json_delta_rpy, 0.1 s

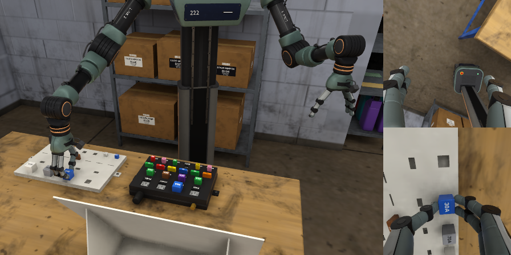R 467 -580 30, 6 -3 -100, 90 -44 6, 24, tips 0 -22 146, 12 20 147, -12 20 147. L 511 352 204, 0 0 -100, 0 -100 0, 126, tips 0 75 145, 12 -74 147, -12 -74 147. Base. Camera 1380 -331 678, -86 17 -48, 19 98 1

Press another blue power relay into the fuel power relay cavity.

{"right": {"position": {"x": 0.7, "y": -0.6, "z": 2.7}, "grip": 0.07, "middle": {"middle_x": 0.0, "middle_y": -1.3, "middle_z": -0.2}}}
